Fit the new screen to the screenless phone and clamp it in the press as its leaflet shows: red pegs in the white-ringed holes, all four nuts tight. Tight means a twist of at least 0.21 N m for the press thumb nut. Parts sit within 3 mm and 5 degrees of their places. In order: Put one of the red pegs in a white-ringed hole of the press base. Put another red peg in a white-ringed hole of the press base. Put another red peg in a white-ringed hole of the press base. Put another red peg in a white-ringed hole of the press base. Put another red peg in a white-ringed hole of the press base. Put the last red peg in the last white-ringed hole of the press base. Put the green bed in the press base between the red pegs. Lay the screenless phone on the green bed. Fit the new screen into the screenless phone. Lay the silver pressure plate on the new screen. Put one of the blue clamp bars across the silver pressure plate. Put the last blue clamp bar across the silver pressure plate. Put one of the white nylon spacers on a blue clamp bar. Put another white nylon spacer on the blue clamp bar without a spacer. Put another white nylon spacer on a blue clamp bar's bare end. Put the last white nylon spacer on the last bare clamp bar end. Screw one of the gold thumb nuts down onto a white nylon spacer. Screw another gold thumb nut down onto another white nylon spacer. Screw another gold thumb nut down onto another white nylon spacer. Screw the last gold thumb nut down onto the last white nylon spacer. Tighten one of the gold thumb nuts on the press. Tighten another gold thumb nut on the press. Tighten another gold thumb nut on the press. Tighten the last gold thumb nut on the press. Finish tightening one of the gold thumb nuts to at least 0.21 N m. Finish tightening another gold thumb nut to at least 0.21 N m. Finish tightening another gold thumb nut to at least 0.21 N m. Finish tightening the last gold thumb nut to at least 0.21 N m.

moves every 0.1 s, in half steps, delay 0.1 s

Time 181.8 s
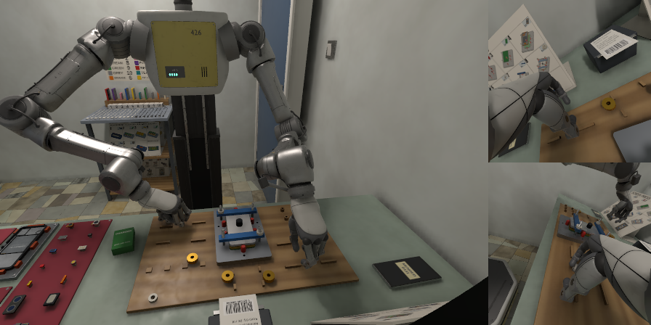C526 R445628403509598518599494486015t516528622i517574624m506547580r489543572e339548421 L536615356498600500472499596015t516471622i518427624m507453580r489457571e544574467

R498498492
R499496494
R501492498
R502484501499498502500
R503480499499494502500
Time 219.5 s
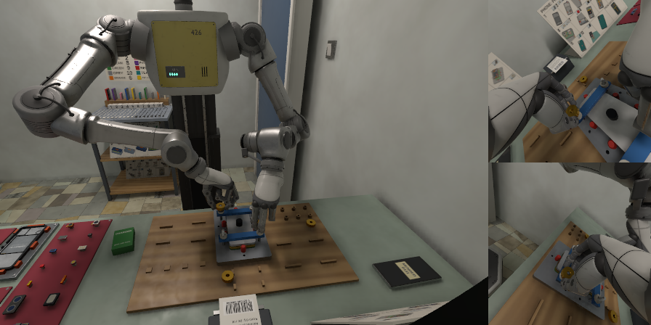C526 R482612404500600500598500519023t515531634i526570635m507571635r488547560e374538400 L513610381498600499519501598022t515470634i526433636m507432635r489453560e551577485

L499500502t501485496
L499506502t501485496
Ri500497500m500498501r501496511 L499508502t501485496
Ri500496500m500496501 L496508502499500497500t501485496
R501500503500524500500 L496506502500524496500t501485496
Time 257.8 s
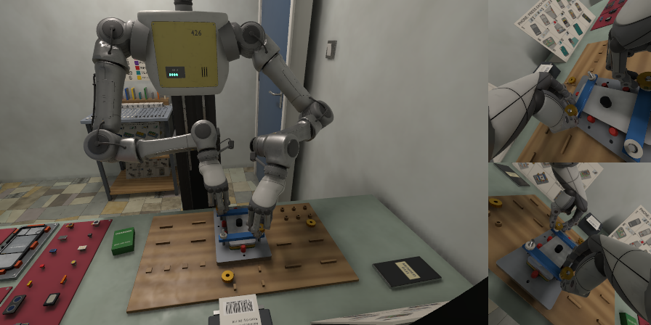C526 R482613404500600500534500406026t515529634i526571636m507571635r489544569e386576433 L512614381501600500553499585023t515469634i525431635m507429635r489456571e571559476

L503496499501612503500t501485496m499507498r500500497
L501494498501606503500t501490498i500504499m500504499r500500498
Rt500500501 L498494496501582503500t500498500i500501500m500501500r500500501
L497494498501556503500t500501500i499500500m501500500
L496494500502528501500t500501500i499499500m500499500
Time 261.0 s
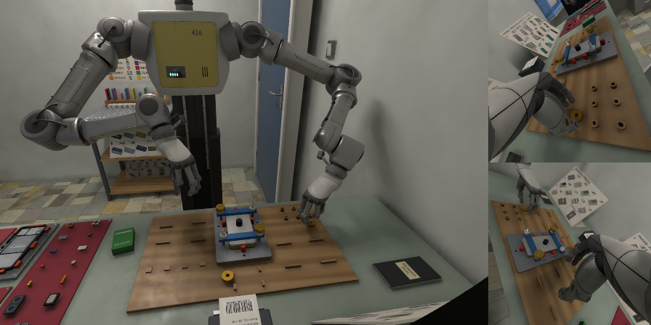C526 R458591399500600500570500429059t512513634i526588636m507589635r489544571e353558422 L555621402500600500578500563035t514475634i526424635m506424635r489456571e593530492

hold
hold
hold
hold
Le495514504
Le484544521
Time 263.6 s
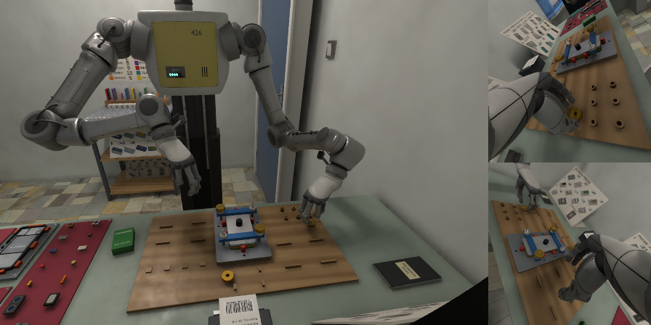C526 R458592400500600500570500429059t512513634i526588636m507589635r489544571e353558422 L555621403500600500577500563035t514475634i526424635m506424635r489456571e539584492

R535532449t502510500i500491500m500490500e535498482 L500520500
R545538434498504499500t500501500i500499500m500499500e545498479 L499520502
R551542428498504499500t500505499i500497499m500498499 L499514502
R551544428498504499500t500499500i500498500m500498500 L499508502t500499500i500502500m500501500
R551546428498504499500t501504500i500495500m500495500 Lt501496500i500505500m500504500
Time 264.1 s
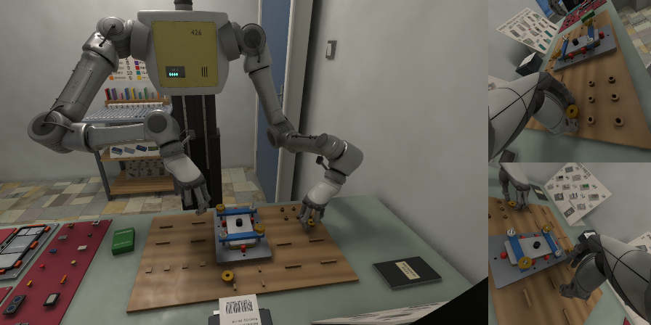C526 R468601385499600501568501427046t514520634i526582635m507582635r489544571e363558417 L556626402501600500577499563035t514475634i526424635m506424635r489456571e539585493

R550544425497506498500i500496500m500496500 Li500505500
R550544425t500501500i500499500m500499500 L497498501t501496500i500505500m500504500
R550544425498504499500t500507499i500496499m500496499r500500499e575494484 Lt500497500i500505500m500504500
R549544427498504499500t500500501i500499500m500499500r500500501e578490486 Lt500497500i500505500m500504500
R547540430497504498500t500501500e580490489 Lt500502500i499500500m501504500
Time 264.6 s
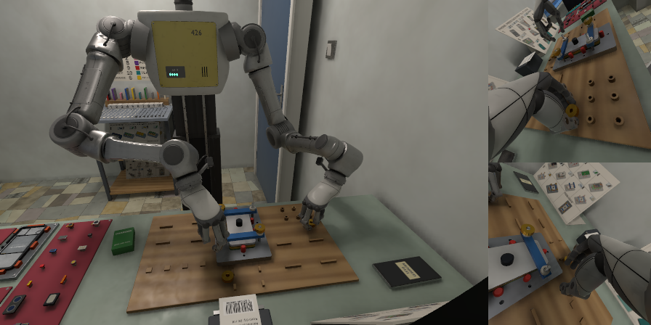C526 R482613365499600501566501425036t514524634i526577635m507577635r489544571e381558413 L556627402501600500577499563025t515471634i526430636m506429635r489456571e539585493

R536530447497504498500t500506499i499497500m500497500r500500499 Lm501505500
R523520467t500501500i500500501m500501500r500500499 Lt500497500i499504499m500501500
R511510483t500499500i500501500m500501500r500499500 L498494503t501489498i500507498m499503498r500500498
R503504492r500500501 L495492504t501488498i500507498r500500497
L485488502500494500500t501491498m500502499r500500497
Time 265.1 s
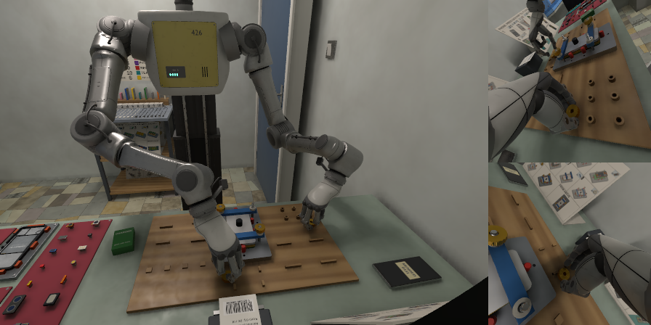C526 R491621353499600501564501423032t515527634i525576636m507576635r489543571e396556412 L556627402501600500577500563023t515471634i526432636m507432635r489456571e538585493

L472484503500486500500t501491498i499507499r500500497
L454476506500476500500t501489497i498508498m500502499r500500497
L440470509500470500500t501487497i498509498m500503499r500500497e451520525
L432468509500466500500t501486496i498510496m500504498r500499497e462516537
L431468511500464500500t501485495i498512496m500504498r500499497e478510543
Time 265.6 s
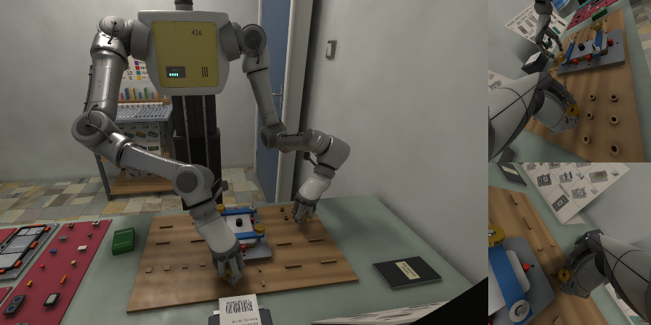C526 R491621352500600500564500423035t514525634i525576635m507576635r489544571e396556412 L547622403501600500566500575021t515469634i526431636m506433634r489456565e530588497

L430470510500464500500t501484495m500505498r500499497e482506543
L430470510500466500500t501484496m500504499r500499497e484504537
L431468508500466500500t501484496e483502530
L430470510499464502500t501484496r500499499e484504525
L430470510499464502500t501484496r500499499e481504519
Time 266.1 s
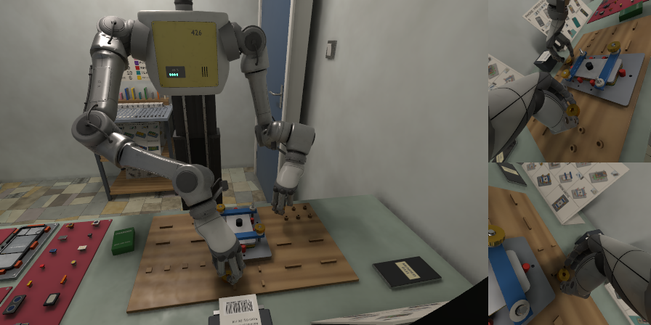C526 R491621352500600500564500423035t514525634i525576635m507576635r489544571e397556412 L529614406501600501538499592020t515469634i526432636m507434634r489455561e525590508

L430468510500466500500t501484495e481504511
L431468508498466499500t501484495e482502503
L435474509500468500500t501484495e487502499
L455490507500478500500t501484495e495502497
L476506504500488500500t501484496e504500500
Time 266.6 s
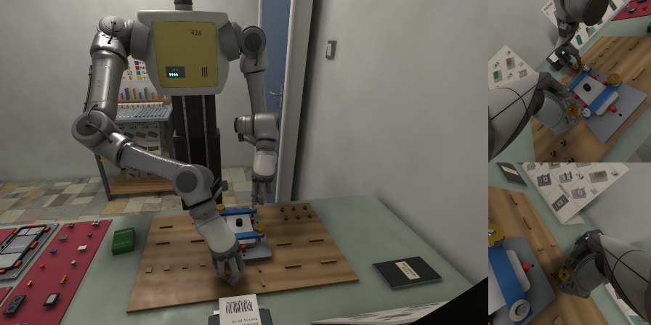C526 R491621352500600500564500423035t514525634i525576635m507576635r489544571e397556412 L511607408501600500507500600020t515469634i526431636m507434634r489454560e520591512

L491510504t500484496e513498501
L496504502t500487497i498511497m500502499e520496498
L499502502t500489497i498510497m500501500e515498498
Lt500489497e507500497
Lt500489497
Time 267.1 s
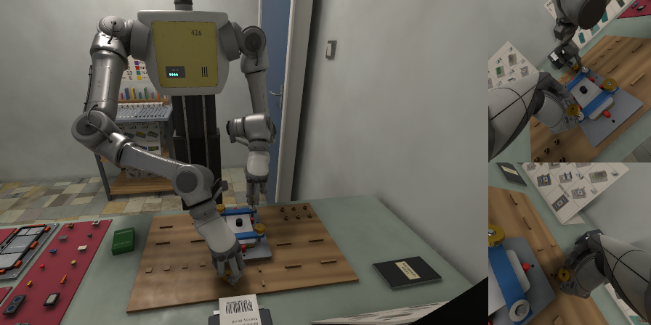C526 R491621352500600500564500423035t514525634i525576635m507576635r489544571e397556412 L508608408501600500502500600021t515469634i526431636m507433634r489454560e522590512

Lt500489497
Lt500489497
Lt500489497
Lt500489497
Lt500489497
Lt500489497
R499506502 L502496501499498502500t500489497
R499514502 L504496500498498503500t500489497
R498518503 L502498501t499489497
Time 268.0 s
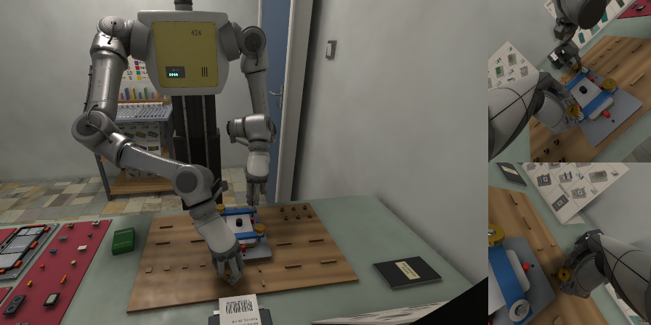C526 R491622352500600500564500423035t514525634i525576635m507576635r489544571e397556412 L508608408500600500501500600021t515469634i525431636m507433635r489454560e522590512

R498518503 L501500503499500502500t499489497
R499514502 L499502502t499489497
R499508502t500501500i500499500m500499500 L499504502t499489497
Rt501504500i500496500m500495500 L497504501t499489497
L497504501t499489497
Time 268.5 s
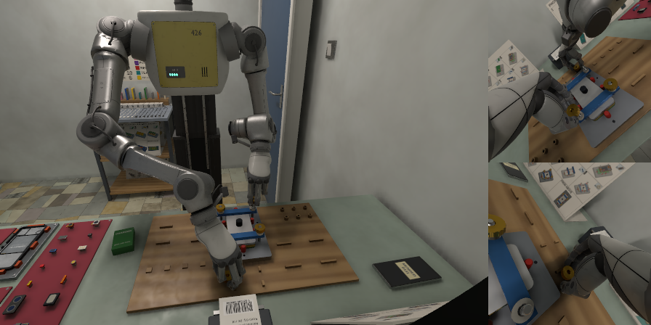C526 R491627352500600500564500423034t514526634i525576635m507576635r489544571e398558413 L509609408499600499501501600021t515469634i525431636m507433635r489454560e522590513

Rt501504500i500496500m500495500 L499504502t499489497
Rt500503500i500496500m500502500 Lt499489497
Rt500503500i500496500 L499500502t499489497
Rt500503500i500496500 Lt499489497
Rt500501500i500499500m500498500 Lt499489497
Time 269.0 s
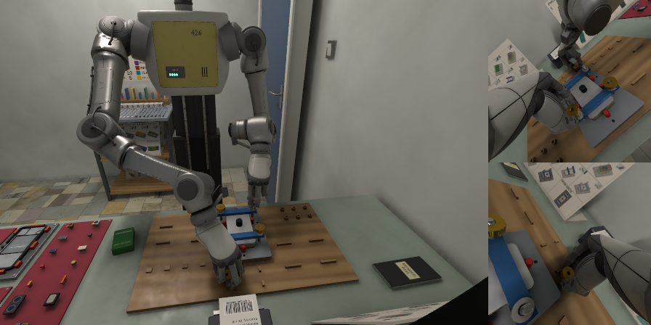C526 R491627352500600500564500423025t515530634i526571635m507574635r489544571e398558414 L509610408499600499501501600021t515470634i525431636m507433635r489454560e522590514

Rt500505499i499497499m500495499r500500498 Lt499489497
R499496502t500506498m500495499r500500497 Lt499489497i499510497
R499492502t501508498i499495499m500495499r500500497 Lt499489497m500501500
R499472502t500508498r500500497 Lt499489497
R498454503t500510498i500494499m500495499r500500497 Lt499489497
